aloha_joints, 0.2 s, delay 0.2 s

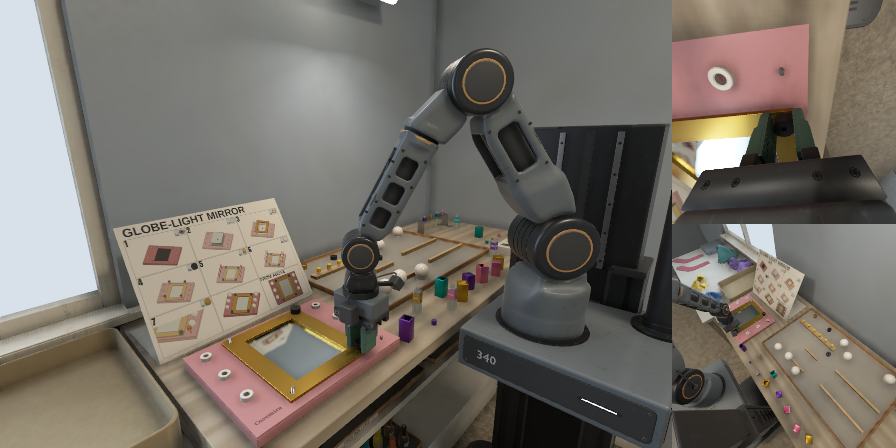R joints 45 24 129 1 28 129, 308 -243 47, 1 1 -100, -9 100 1, 24. Torso joints 499. Base. Camera 766 179 450, -66 -70 -25, -72 69 -3
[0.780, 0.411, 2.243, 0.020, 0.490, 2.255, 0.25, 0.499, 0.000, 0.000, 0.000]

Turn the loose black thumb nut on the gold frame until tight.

[0.780, 0.406, 2.247, 0.020, 0.486, 2.941, 0.18, 0.499, 0.000, 0.000, 0.000]
